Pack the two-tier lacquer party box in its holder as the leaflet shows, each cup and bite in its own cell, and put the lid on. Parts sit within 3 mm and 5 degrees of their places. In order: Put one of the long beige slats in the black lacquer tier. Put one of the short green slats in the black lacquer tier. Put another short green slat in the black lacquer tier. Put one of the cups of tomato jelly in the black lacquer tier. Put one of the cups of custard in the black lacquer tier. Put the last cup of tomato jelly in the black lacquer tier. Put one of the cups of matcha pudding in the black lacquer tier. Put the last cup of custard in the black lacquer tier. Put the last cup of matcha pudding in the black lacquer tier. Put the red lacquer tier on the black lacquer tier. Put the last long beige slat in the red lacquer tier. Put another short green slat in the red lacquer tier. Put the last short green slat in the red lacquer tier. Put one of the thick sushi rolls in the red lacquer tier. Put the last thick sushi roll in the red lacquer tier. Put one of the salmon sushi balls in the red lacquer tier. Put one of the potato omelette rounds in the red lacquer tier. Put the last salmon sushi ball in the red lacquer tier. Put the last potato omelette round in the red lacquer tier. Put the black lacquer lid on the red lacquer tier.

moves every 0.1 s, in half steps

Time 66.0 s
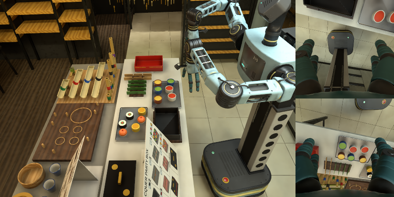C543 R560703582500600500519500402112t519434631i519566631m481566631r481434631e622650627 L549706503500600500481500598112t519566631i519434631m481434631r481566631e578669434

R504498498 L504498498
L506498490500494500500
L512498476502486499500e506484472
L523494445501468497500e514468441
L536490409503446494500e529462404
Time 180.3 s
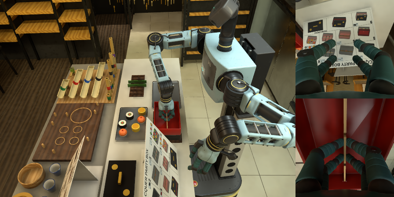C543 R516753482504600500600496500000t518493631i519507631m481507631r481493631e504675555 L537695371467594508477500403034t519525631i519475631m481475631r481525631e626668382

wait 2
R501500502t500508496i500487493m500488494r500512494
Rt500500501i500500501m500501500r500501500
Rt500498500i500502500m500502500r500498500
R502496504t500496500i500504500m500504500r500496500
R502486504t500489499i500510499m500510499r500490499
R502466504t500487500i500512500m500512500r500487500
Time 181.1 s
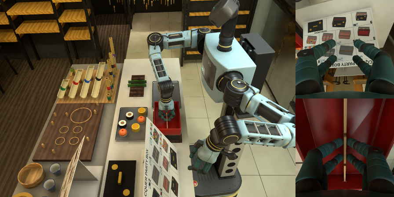C543 R516752483504600500600496500009t518488631i519513631m481512631r481488631e504675555 L537695371467594508477500403034t519525631i519475631m481475631r481525631e626668382

R499432507500494500500t500491500i500508500m500508500r500491500
R495406516500486500500t500497500
R475408551500468500500r500499500
R457434590501452502500
R441476624501442502500
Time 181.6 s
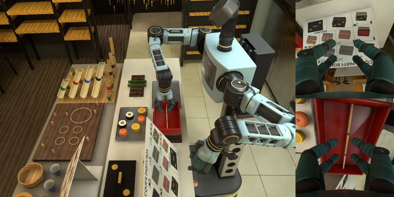C543 R513737489503600500599497514025t518479631i519521631m481520631r481479631e504667564 L537695370467594508477500403034t519525631i519475631m481475631r481525631e626668382

R433508639501436502500
R429528645501436502500e543502624
R429536645501434502500e550502618
R429538645501434502500 Le499504498
R430540647501434502500
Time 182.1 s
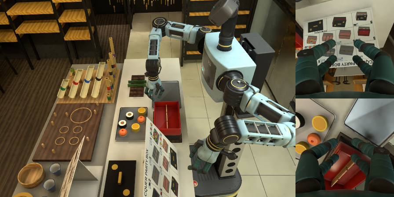C543 R498741517502600500583498556025t518479631i519521631m481520631r481479631e513667590 L537695371467594508477500403034t519525631i519475631m481475631r481525631e626668382

R430540647501434502500
R430540647501436502500
R430540647501436502500
R428540648501436502500
R429540650501434502500
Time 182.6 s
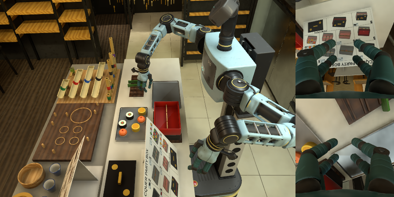C543 R483749547502600500549499587025t518479631i519521631m481520631r481479631e525670605 L537695371466594508477500403034t519525631i519475631m481475631r481525631e626668382

R430538647499434503500
R434538641499438503500
R440536626499444503500
R458538592501458502500
R475538556502470504500
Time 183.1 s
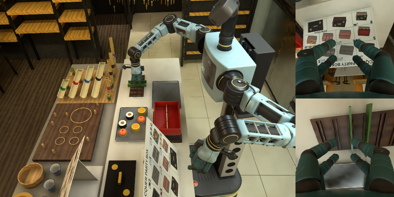C543 R470757573501600499509501600025t518479631i519521631m481520631r481479631e530673610 L537695371467594508477500403034t519525631i519475631m481475631r481525631e626668382

R491528525
hold
hold
R503502501500500500500
hold
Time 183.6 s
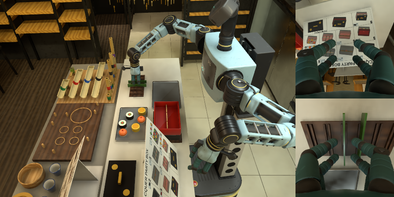C543 R468761577500600500502500600025t518479631i519521631m481520631r481479631e530674609 L537695371467594508477500403034t519525631i519475631m481475631r481525631e626668382

hold
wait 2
R502498499
Re494492497
R501498497
hold
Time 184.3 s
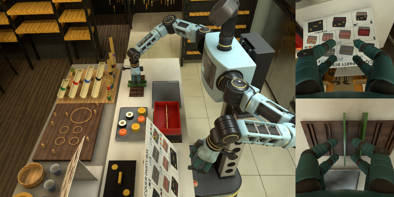C543 R468761576500600500502500600025t518479631i519521631m481520631r481479631e529674609 L537695371467594508477500403034t519525631i519475631m481475631r481525631e626669382

R502498499
hold
hold
R503504501t500504500i500495500m500495500r500505500
R503510501
R503522501t500504500i500495500r500505500
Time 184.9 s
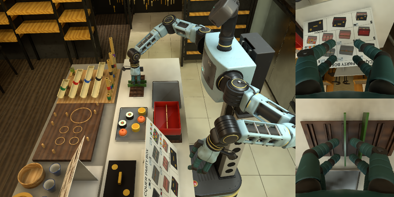C543 R468762576500600500502500600018t518483631i519517631m481516631r481483631e529674609 L537695371467594508477500403034t519525631i519475631m481475631r481525631e626669382

R503530501t500504500i500495500m500495500r500505500
R503530501t500504500i500495500r500505500
R501522502t500504500i500495500m500496500r500505500
R501512502t500504500i500495500m500495500r500505500
Rt500504500i500495500r500505500
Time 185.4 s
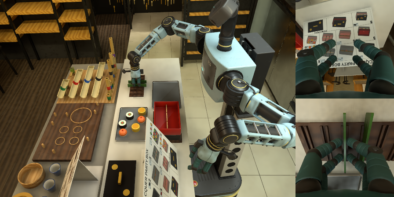C543 R468767576501600500502500600005t518489631i519510631m481510631r481490631e528675608 L537695371467594508477500403034t519525631i519475631m481475631r481525631e626669382

Rt500504500i500495500m500495500r500505500
Rt500504500i500495500m500495500r500505500
Rt501500500i500498499m500499499r500502499
R503498501t500506497i500489494m500490495r500511495
R503486501t500512494i500479489m500481490r500520489
R504470498t500516492i500474485m500476486r500525485
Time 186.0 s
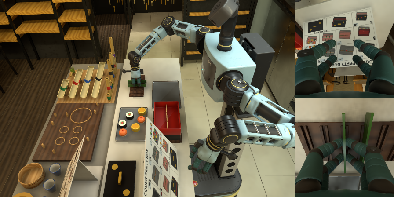C543 R468766576500600500502500600000t518492630i519507631m481508631r481493631e528675608 L537695371467594508477500403034t519525631i519475631m481475631r481525631e626669382

R510444484t500515492i500475485
R519426463
R535428425
R551440394500500500500
R561454371
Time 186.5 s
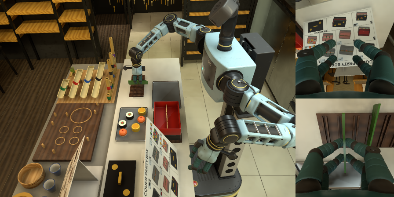C543 R473754566500600500502500600000t518492630i519506631m481507630r481493631e530672610 L537695371467594508477500403034t519525631i519475631m481475631r481525631e626669382

R565458362e466484473
R567462361e455482458
R568460358
R569462360
R569460360
